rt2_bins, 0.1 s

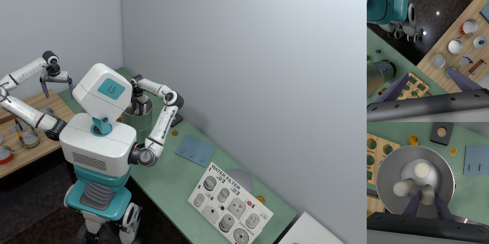R 456 -26 280, 0 0 -100, -35 -94 0, 44. L 301 386 406, 0 0 -100, -32 95 0, 128. Base. Camera -756 -521 1586, 69 11 -72, 28 -95 11

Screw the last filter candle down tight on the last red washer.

0 128 127 128 128 128 88 183 128 128 128 128 128 128 0 128 128 128
